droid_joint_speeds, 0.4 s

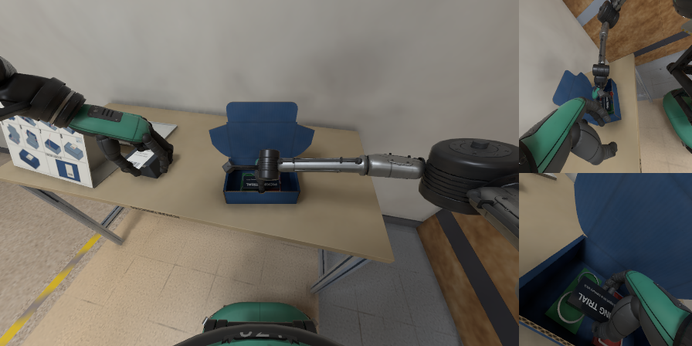R joints 83 25 -101 97 37 -69 87, 524 -3 831, 1 0 -100, 100 1 1, 58, tips 14 11 124, 24 83 125, 6 83 124, -10 43 56, -22 42 50. L joints 70 86 -51 124 116 -70 -34, 378 234 1053, 0 0 -100, -33 94 0, 37, tips 15 -21 124, 24 -73 125, 6 -72 125, -10 -40 66, -22 -39 59. Torso joints 263. Base. Head 0 42. Camera 128 1 1315, 67 1 -74, 1 -100 0

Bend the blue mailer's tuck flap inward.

[0.21, 0.08, 0.14, 0.19, 0.25, -0.19, -0.11, 0.26, 0.000, -0.018, 0.000, 0.000, 0.015, 0.000, 0.000, 0.017, 0.002, 0.001, -0.002, 0.012, -0.002, -0.001, 0.009, 0.00, 0.00, 0.00, 0.00, 0.00, 0.00, 0.00, 0.62, 0.000, 0.000, 0.000, 0.000, 0.000, 0.000, 0.000, 0.000, 0.000, 0.000, 0.000, 0.000, 0.000, 0.000, 0.000, -0.001, 0.000, 0.000, 0.000, 0.00, 0.00]
